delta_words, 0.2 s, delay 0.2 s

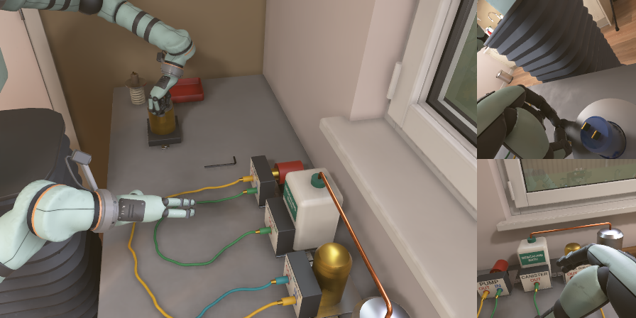R -126 506 504, 21 62 76, 97 -2 -25, 81, tips 13 -10 103, 18 89 104, 3 90 105. L -222 640 1000, 0 100 0, 50 0 86, 0, tips 14 -31 90, 16 -48 92, 5 -37 53. Base. Camera 751, 1 63 78, 100 -1 0

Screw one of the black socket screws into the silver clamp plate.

R near 1 tipaway 0 L left 1 up 1 near 1 cw 37t500499500i500499500m500500500 B500500500
